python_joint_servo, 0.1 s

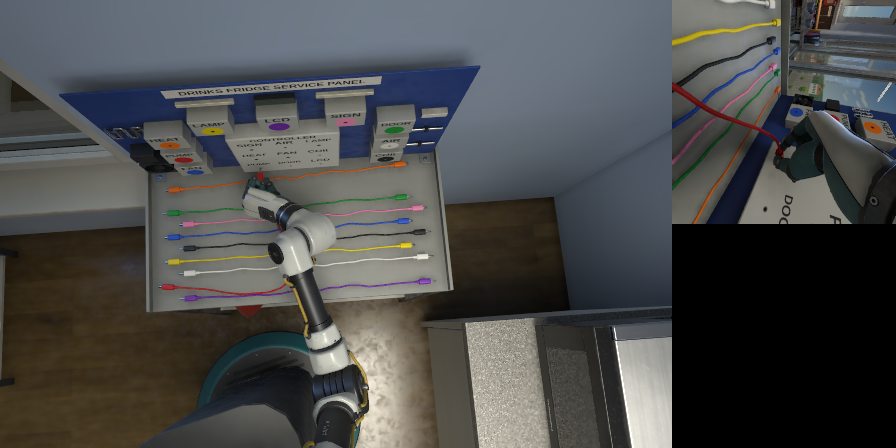R joints 11 12 99 45 -55 -101, 578 -227 89, 80 -15 -58, 20 98 1, 1, tips 16 36 124, 16 59 126, 6 45 63, -10 43 56, -22 42 51. Torso joints 440. Base. Camera 236 -290 1270, 17 -6 -98, -32 -95 0
arm.servo_j([0.194, 0.211, 1.727, 0.787, -0.957, -1.760])
arm.gripper.move(0.001)
arm.move_thumb(0.016, 0.036, 0.124)
arm.move_index(0.016, 0.059, 0.126)
arm.move_middle(0.006, 0.045, 0.063)
arm.move_ring(-0.010, 0.043, 0.056)
arm.move_little(-0.022, 0.042, 0.051)
torso.move(0.440)
base.move(0.000, 0.000, 0.000)

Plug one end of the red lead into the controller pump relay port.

arm.servo_j([0.214, 0.214, 1.700, 0.798, -0.953, -1.775])
arm.gripper.move(0.000)
arm.move_thumb(0.017, 0.049, 0.120)
arm.move_index(0.018, 0.046, 0.122)
arm.move_ring(-0.010, 0.044, 0.055)
